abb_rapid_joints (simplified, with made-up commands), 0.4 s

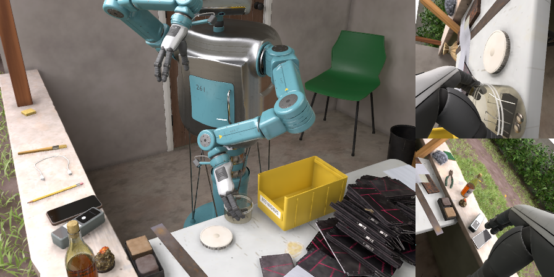R joints 139 7 -84 103 -87 96 -84, 407 43 419, 0 0 -100, 100 0 0, 96, tips 15 -12 123, 21 106 124, 4 106 125. L joints 91 38 -116 113 45 -105 106, 439 292 40, -27 43 -86, -85 -53 1, 86, tips 15 6 125, 21 -95 125, 4 -95 125. Torso joints 241. Camera 1339 801 816, -73 -50 -46, -56 83 -1
T_ROB_R: MoveAbsJ [139.0,7.3,-83.7,102.9,-87.1,96.0,-84.2], v10, fine, tool0;
T_ROB_R: g_MoveTo 96.0;
T_ROB_R: Set_thumb [15.0,-12.0,123.1];
T_ROB_R: Set_index [21.2,105.6,124.3];
T_ROB_R: Set_middle [4.0,106.3,125.3];
T_ROB_L: MoveAbsJ [91.3,38.1,-116.0,113.4,45.4,-104.6,105.6], v10, fine, tool0;
T_ROB_L: g_MoveTo 86.4;
T_ROB_L: Set_thumb [15.2,6.2,124.5];
T_ROB_L: Set_index [20.9,-95.3,125.2];
T_ROB_L: Set_middle [4.2,-95.0,125.5];
Set_torso [241.3];

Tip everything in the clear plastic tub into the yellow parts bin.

T_ROB_L: MoveAbsJ [91.6,38.3,-115.8,113.8,45.7,-104.8,105.5], v10, fine, tool0;
T_ROB_L: g_MoveTo 81.2;
T_ROB_L: Set_thumb [15.2,0.2,126.1];
T_ROB_L: Set_index [20.9,-89.7,126.1];
T_ROB_L: Set_middle [4.3,-92.2,125.0];
